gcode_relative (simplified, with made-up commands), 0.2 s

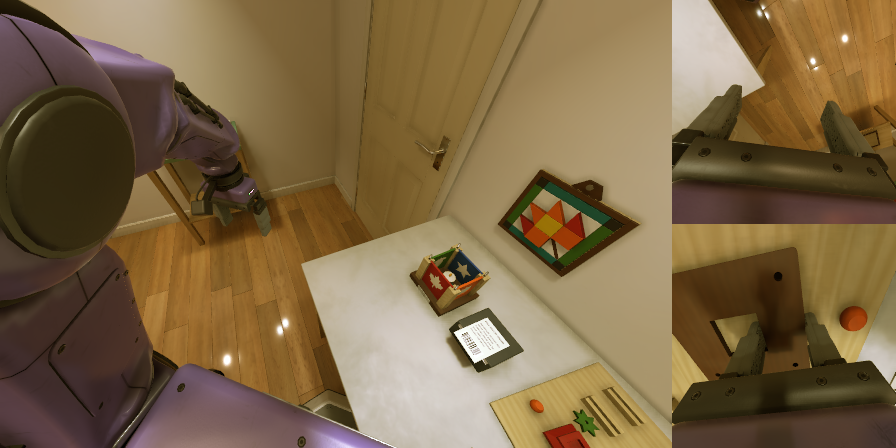R 115 -552 22, 0 0 -100, -69 73 0, 48. L 401 330 329, 0 0 -100, 0 100 0, 94. Base. Camera 126 23 714, 64 20 -74, 30 -95 0

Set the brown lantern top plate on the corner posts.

T1 G91 G1 X0.1 Y-0.4 Z-0.4 A0.0 B0.0 C0.0 S37.8
